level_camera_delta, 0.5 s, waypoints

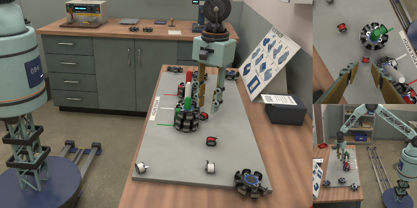R 194 462 888, 0 100 0, -73 0 69, 49. Base. Camera 1384, 1 46 89, 100 -1 0

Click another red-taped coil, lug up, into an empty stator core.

R501505500500500500490 B500500500
